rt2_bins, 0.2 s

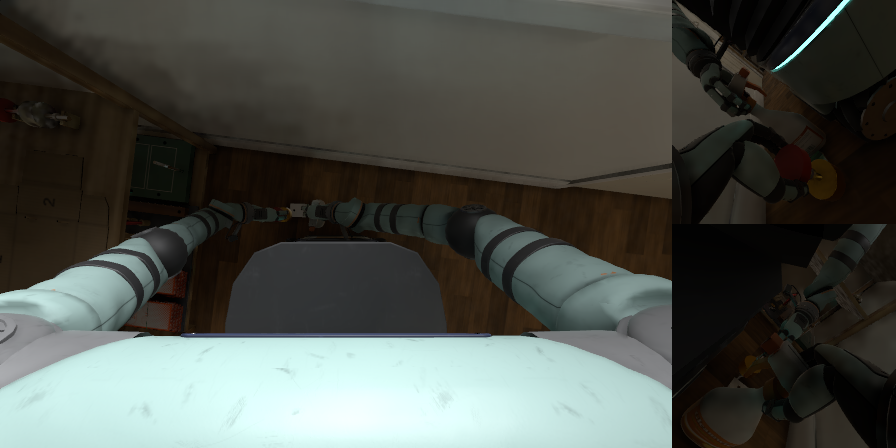R 310 67 221, 5 13 -99, 16 98 13, 29, tips 13 17 105, 18 60 106, 3 58 106. L 305 207 159, 7 -12 -99, -2 99 -12, 44, tips 13 -11 105, 18 -68 106, 4 -68 106. Base. Head 0 62. Camera 284 1 1036, -1 0 -100, 0 -100 0

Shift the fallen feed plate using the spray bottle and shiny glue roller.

0 128 128 128 128 128 128 217 129 142 123 128 118 125 128 124 126 128 128 128 128 128 128 162 128 128 128 128 128 128 128 128 128 128 128 128 128 128
